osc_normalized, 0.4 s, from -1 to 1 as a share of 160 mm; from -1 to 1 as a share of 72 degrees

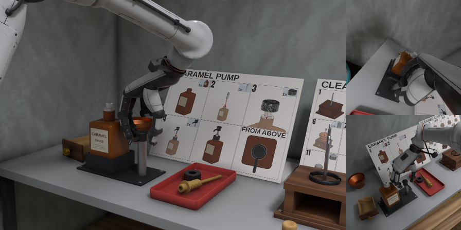R 582 -88 118, 2 2 -100, 30 95 3, 54, tips 21 28 176, 33 104 178, 8 102 177, -14 57 88, -31 56 79. Camera -331 -547 400, 90 37 -22, 38 -92 2

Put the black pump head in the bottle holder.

[0.014, -0.063, 0.227, -0.042, -0.037, -0.070, 0.15, 0.000, 0.000, 0.000, 0.000, 0.000, 0.000, 0.004, 0.010, 0.008, 0.001, -0.004, 0.032, 0.002, 0.000, 0.009]
